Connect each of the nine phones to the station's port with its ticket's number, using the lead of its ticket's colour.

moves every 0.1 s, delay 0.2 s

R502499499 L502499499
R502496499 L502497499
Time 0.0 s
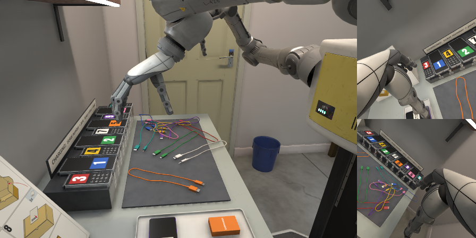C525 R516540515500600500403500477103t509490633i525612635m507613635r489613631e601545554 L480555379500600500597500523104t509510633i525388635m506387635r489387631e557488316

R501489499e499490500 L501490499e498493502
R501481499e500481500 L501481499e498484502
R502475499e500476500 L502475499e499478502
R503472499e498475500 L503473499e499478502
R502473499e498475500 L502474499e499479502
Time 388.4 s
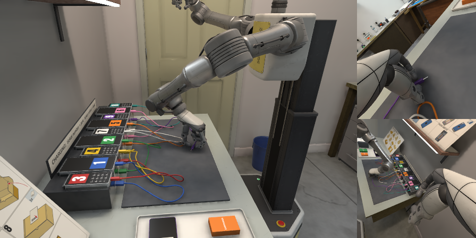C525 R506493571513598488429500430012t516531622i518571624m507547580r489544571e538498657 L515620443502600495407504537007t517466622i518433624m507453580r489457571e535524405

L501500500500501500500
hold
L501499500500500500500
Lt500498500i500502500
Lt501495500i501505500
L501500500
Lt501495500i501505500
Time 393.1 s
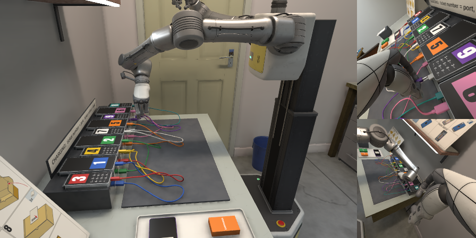C525 R506493571513598488429500430012t516531622i518571624m507547580r489544571e538498657 L457603478496600499486500599000t518458622i519440623m507451568r489453560e510512452

Lt502478489
L499499499t501478489
L497499498500499501500t501478489
L496499497t501478489
L497499497t501478489
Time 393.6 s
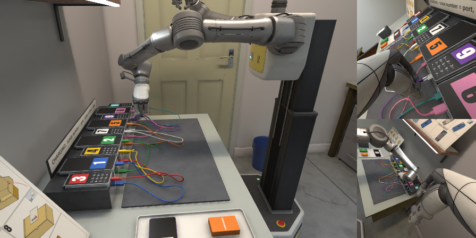C525 R506493571513598488429500430012t516531622i518571624m507547580r489544571e538498657 L456603478495600500486500599000t518458621i519440623m507451568r489453560e510512452

L497499498t501478489
L498499499t501478489
L498499499t501478489
L498499499t501478489
L498499499t501478489
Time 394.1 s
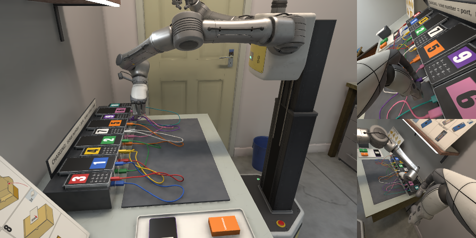C525 R506493571513598488429500430012t516531622i518571624m507547580r489544571e538498657 L454603478495600500485500599000t518458621i519440623m507451568r489453560e510513453

L498499499t501478489
L497499499t501478489
L496499499t501478489
L495499498t501478489
L495500498t501478489
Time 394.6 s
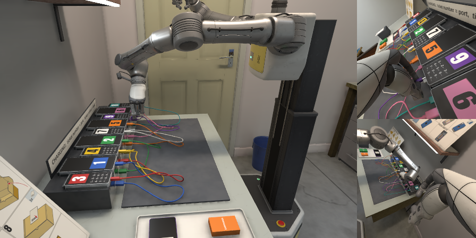C525 R506493571513598488429500430012t516531622i518571624m507547580r489544571e538498657 L452603478495600500485500599000t518458621i519440623m507451568r489453560e509513454

L495500499t501478489
L494499499t501478489
L501500499t501478489
Lt501478489
Lt501478489
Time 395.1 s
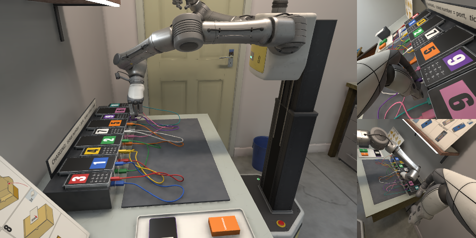C525 R507492571512598488429500430012t516531622i518571624m507547580r489544571e538498657 L451603478495600499485500599000t518458621i519440623m507451568r489453560e509514456

L500499499t501478489
Lt501478489
Lt501478489
Lt501478489
Lt501478489
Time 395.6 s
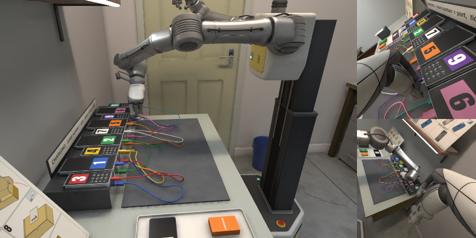C525 R506493571513598488429500430012t516531622i518571624m507547580r489544571e538498657 L451603478495600499485500599000t518458621i519440623m507451568r489453560e509514455

L498499499t501478489
L497499498t501478489
L496499498t501478489
L494499498t501478489
L493500498t501478489
L493500498t500478489
Lt500478489
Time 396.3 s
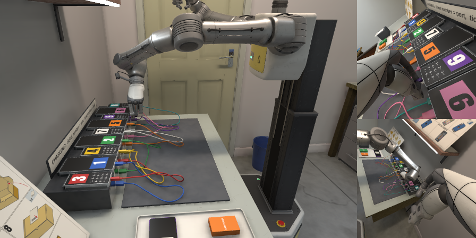C525 R507492571512598488429500430012t516531622i518571624m507547580r489544571e538498657 L451603478495600499485500599000t518458621i519440623m507451568r489453560e509514456

Lt500478489
Lt500478489
Lt500478489
Lt500485493i503513493
L499499499t500496499i501503499
L501499499t500501500i499500500
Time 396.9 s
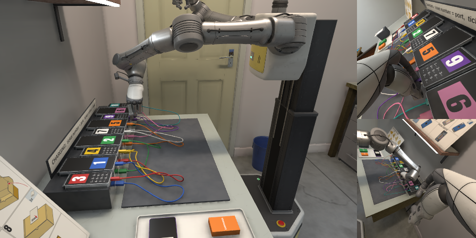C525 R507493571513598488429500430012t516531622i518571624m507547580r489544571e538498657 L450604477495600499485500599000t518458621i519440623m507451568r489453560e509515456

Li498500500
Lt500501499i499500499
Li500500499
Lt500503500i500497499
Lt499504500
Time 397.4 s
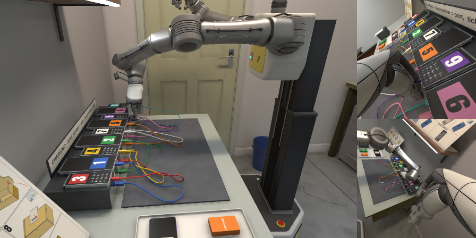C525 R506493571513598488429500430012t516531622i518571624m507547580r489544571e538498657 L449604477495600500485500599000t518460621i519437624m507451568r489453560e509514456

Li500497500
L502499498m500501505r500502504
Lt500501501m500502508r500501505
Lt500501501i500499501m500502508r500501506
Lm500500506r500501506
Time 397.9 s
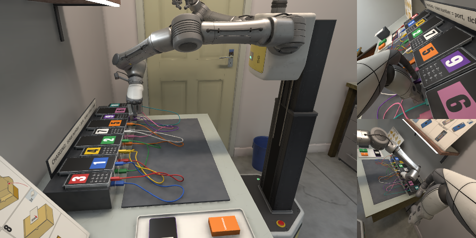C525 R506493571513598488429500430012t516531622i518571624m507547580r489544571e538498657 L450603477495600500485500599006t517464621i519434623m507452569r489454561e509514456

Lm500500505r500501505
Lt500501500r500501504
L503490499t499502500i499498500r500501502
L507478499
L519469498
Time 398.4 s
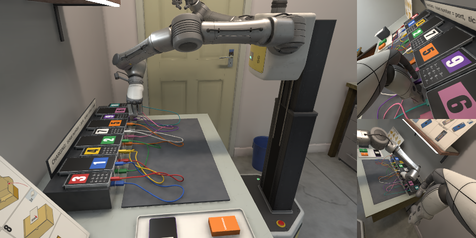C525 R506493571513598488429500430012t516531622i518571624m507547580r489544571e538498657 L450603477495600500485500599006t517465622i519433624m507454580r489456570e509514455

L534467495501501499500
L545466493501502498500
L550467493500502497500
L553468493500502497500
L552469494500502497500
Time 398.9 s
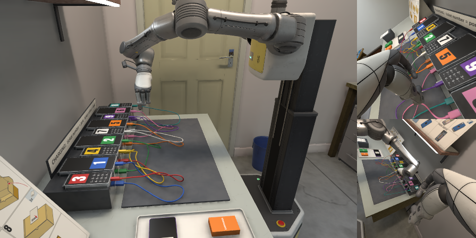C525 R506493571513598488429500430012t516531622i518571624m507547580r489544571e538498657 L462589476495600500487499599009t517467622i518431624m507453580r489457571e513501444

L550470494500502497500
L546472495500502497500
L538477495
L529483496500501498500
L517490498
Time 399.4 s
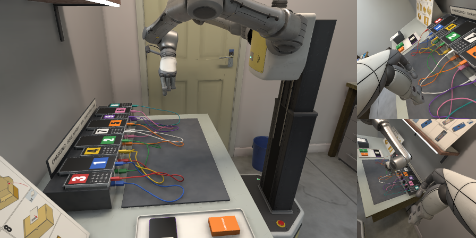C525 R506493571513598488429500430012t516531622i518571624m507547580r489544571e538498657 L489573473497600501491499600009t517467622i518431624m507453580r489457571e522487430

L507496499500500498500
hold
hold
hold
hold
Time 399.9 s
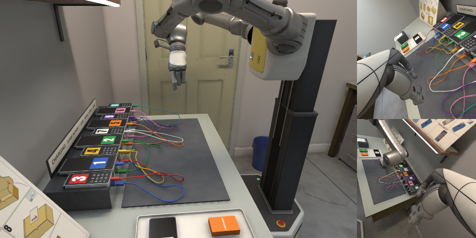C525 R506493571513598488429500430012t516531622i518571624m507547580r489544571e538498657 L496568473500600501492499600009t517467622i518431624m507453580r489457571e525484427

L494508498499500505500t500498500i500503500
L486518496499500510500t501495500i501505500e495506505
L480524495499500514500i501505500
L478526495499500515500t501495500i501505500
L478527495499500516500t501495500i501505500
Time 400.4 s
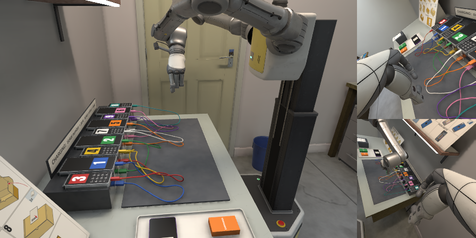C525 R506493571513598488429500430012t516531622i518571624m507547580r489544571e538498657 L493572472493600500492500600006t517465622i518433624m507453580r489457571e524485428

L478527494498500516500t501495500i500505500
L478528494498500516500t501495500i500505500
L478528495499501516500t501495500i500505500
L479529495499501513500t500498500i500503499
L480530496500500509500t501490496i502510494m500499498r500500498
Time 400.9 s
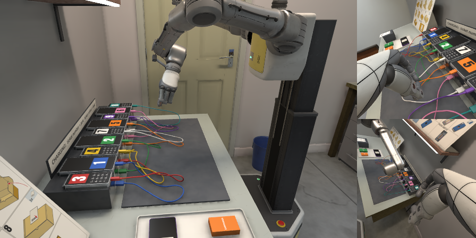C525 R506493571513598488429500430012t516531622i518571624m507547580r489544571e538498657 L479586469466594497492500600000t518457622i519441624m507454580r489457571e519493432

L482532497500500505500t501487495i502513493m500500496r500500497
L483533497t500494498i501506497r500500497
L483533498500500501500t500499499i500502499m500500497r500500497
L483531495t500499499m500500497r500500497
L485522484m500500497r500499497
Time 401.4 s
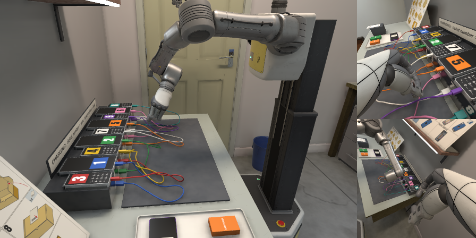C525 R506493571513598488429500430012t516531622i518571624m507547580r489544571e538498657 L468603467454589496492500600000t519455622i519444624m507453577r489456568e515506436

L487512475t501494498i501506497m500500498
L487508477t503485493i503514491
L488507487t505477488i505521485m499499498r500499499
L492504495i505521485m500500497r500499498
Lt503478489i505521486m500500497r500499497
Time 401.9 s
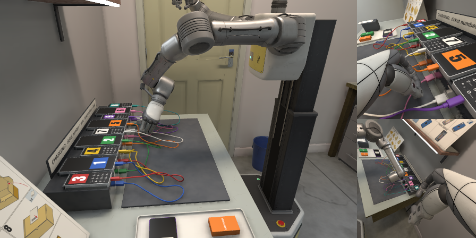C525 R506493571513598488429500430012t516531622i518571624m507547580r489544571e538498657 L459614459453588496492500600000t519455622i520444623m507453573r489456565e515514435

Lt503478489m500499497
Lt503478489r500499498
Lt503478489m500499498
L499500499t503478489
L497500499t503478489
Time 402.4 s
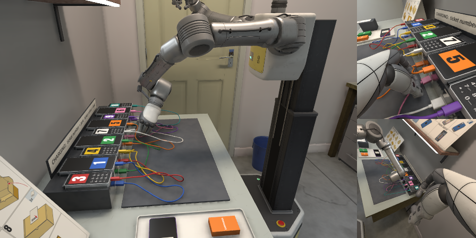C525 R506493571513598488429500430012t516531622i518571624m507547580r489544571e538498657 L457615458453588496492500600000t519454621i520444623m507452569r489454561e515515435

L496499499t503478489
L496499499t503478489
L495499499t503478489
L494499499t503478489
L492500499t503478489
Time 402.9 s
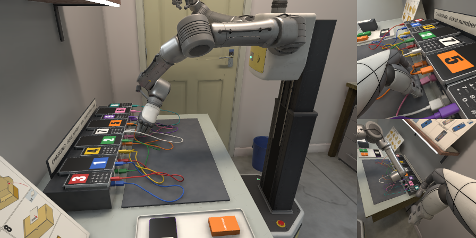C525 R506493571513598488429500430012t516531622i518571624m507547580r489544571e538498657 L456615458454588496492501600000t519454621i520444623m507451568r489453561e515515435

L491500499t503478489
L489500499t503478489
L488500500t503478489
L499500500t503478489
L500501501t503478489
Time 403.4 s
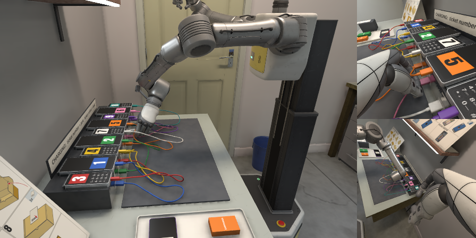C525 R507492571512598488429500430012t516531622i518571624m507547580r489544571e538498657 L455615457454589496492501600000t519454621i520444623m507451568r489453561e515516436

Lt503478489
L498499500500500500500t503478489
L498498500t503478489
Lt503478489
Lt503478489
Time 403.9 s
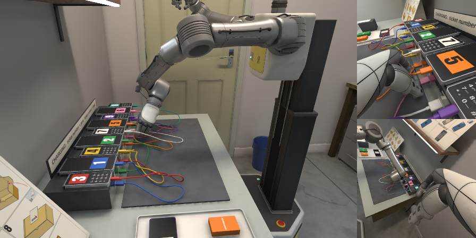C525 R506493571513598488429500430012t516531622i518571624m507547580r489544571e538498657 L456615458454588496492501600000t519454621i520444623m507451568r489453561e515515435

L499500501t502483492i504517489m500500502r500500501
L500500501t499498497i501503496r500502505
Lt498512500i499489500m500501506r500500507
Lt497515501i498486501m499501510r500502509
Li498485502r500501505
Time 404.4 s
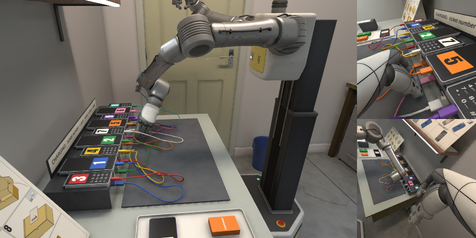C525 R506493571513598488429500430012t516531622i518571624m507547580r489544571e538498657 L455615458454588496492501600000t519454621i520444623m507451569r489454562e515515436

Li498489501m500500505r500502503
Li499493500m500500502r500501501
hold
L500500499i500499500m500500501
L497500499501500499500i500501501
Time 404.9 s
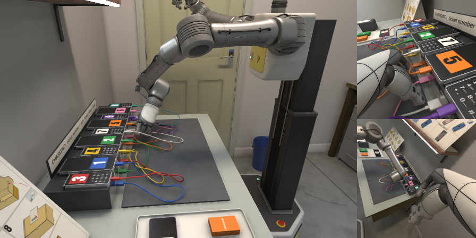C525 R506493571513598488429500430012t516531622i518571624m507547580r489544571e538498657 L455615458454588496492501600013t517469622i517426623m507453579r489457571e515515436

L495500499501500497500i500502501
L495500498501500497500i500503501
L495500499501501497500i500503500
L495500499501501497500i500503500
L497500499i500502499
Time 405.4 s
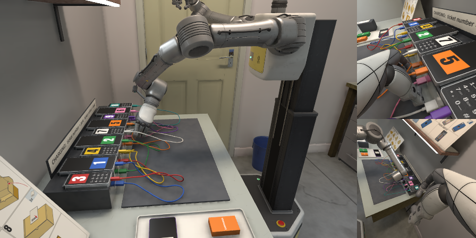C525 R506493571513598488429500430012t516531622i518571624m507547580r489544571e538498657 L453616458456590496492500600013t516469622i517427624m507453580r489457571e515516436

hold
Li500501499
hold
Li500501500
L502500499t501496500i501504500
L503499498t501495500
Li501505500
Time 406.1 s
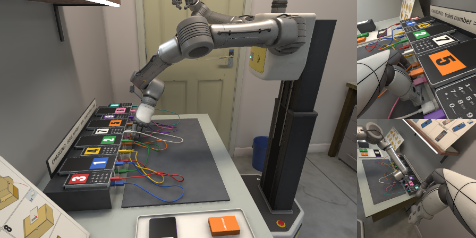C525 R506493571513598488429500430012t516531622i518571624m507547580r489544571e538498657 L452616458459591498493499600011t517469622i518430623m507453580r489457571e515516436

Lt501495500i500504500
Lt500501500i500504500
L501499499t501494498i501506498
Lt502484494i503515492m500500497r500500497
Lt502476490i504522487
Lt503476490i504522487m500500496r500500497
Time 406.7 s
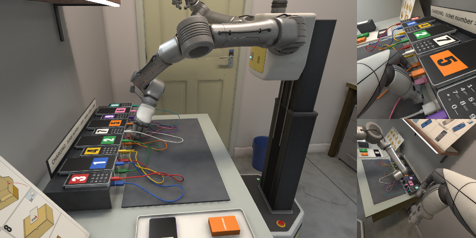C525 R506493571513598488429500430012t516531622i518571624m507547580r489544571e538498657 L452616457459591498493499600004t517464622i519436624m507453580r489457571e515516436

Lt503476490m500500497r500500497
L501499499t503476490m500500497r500500497
Lt503476489m500500497r500500497
Lt503476489m500500497r500499497
L502499499t502476489m500500497r500499497
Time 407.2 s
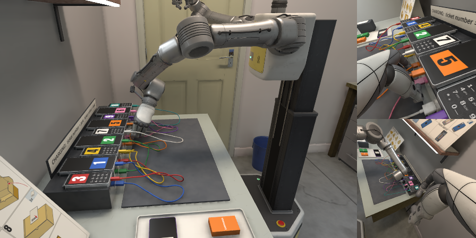C525 R506493571513598488429500430012t516531622i518571624m507547580r489544571e538498657 L452616457459591498493499600002t517463622i519437623m507453575r489457566e515516436

Lt502476489m500500497r500499497
L503499499t502476489m500500497
Lt502476489m500500497r500499498
Lt502476489m500499497
Lt502476489r499498499
Lt502476489m500499499
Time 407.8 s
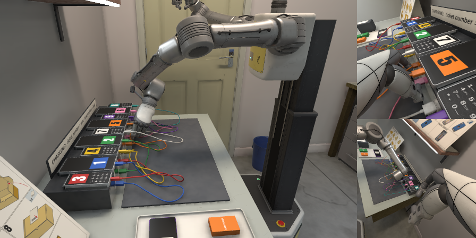C525 R506493571513598488429500430012t516531622i518571624m507547580r489544571e538498657 L452616457459591498493499600002t517463622i519437623m507453569r489455561e515516436

Lt502476489
Lt502476489
Lt502476489
Lt502476489
Lt502476489
Lt502476489
Lt502476489
Lt502476489
Lt502476489
L504499499t502476489
Lt502476489
Lt502476490
L503499500t502476490
Lt502476490
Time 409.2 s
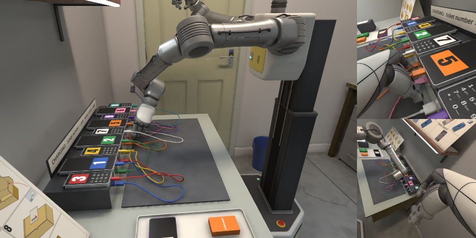C525 R506493571513598488429500430012t516531622i518571624m507547580r489544571e538498657 L452616457459591498493499600003t518463622i519437623m507452568r488453560e515516435

Lt502476489
L503499499t502476489
L505499500t502476489
L506499500t502476489
L508500500t502476489i504523486
L509499500t502476489
L510499500t503476489
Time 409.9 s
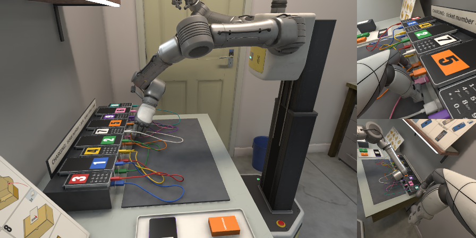C525 R506493571513598488429500430012t516531622i518571624m507547580r489544571e538498657 L453616457459591498493499600002t518462622i519436624m507452568r488453560e515516435

L511499500t503476489
L507498500t503476489
L504499500t503476489
L501500500t503476489
Lt503476489
